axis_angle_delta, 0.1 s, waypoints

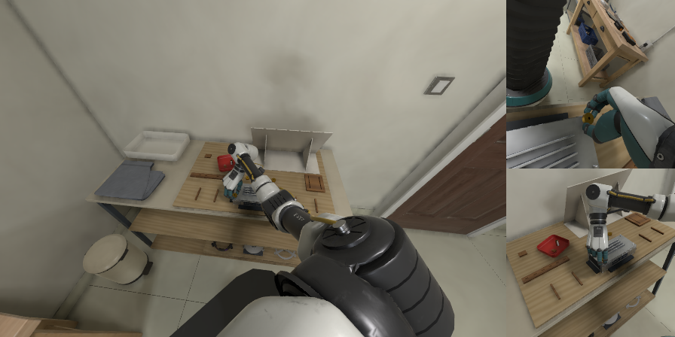R 488 -291 86, 0 0 -100, -8 100 0, 15, tips 14 33 124, 24 63 125, 6 63 124, -10 43 56, -22 42 51. Base. Head -39 45. Camera 55 -55 760, 54 -44 -71, -63 -78 0

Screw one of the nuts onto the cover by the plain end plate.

position: 0.0 0.0 0.0; rotation: -0.46 0.79 -0.40 0.3; gripper: 0.1; thumb: 0.3 2.4 -0.9; index: -0.3 -1.4 -0.5; middle: 0.0 -1.0 -0.4; ring: 0.0 0.0 0.0; little: 0.0 0.0 0.0
base: 0.0 0.0 0.0
head: 0.3 -0.1
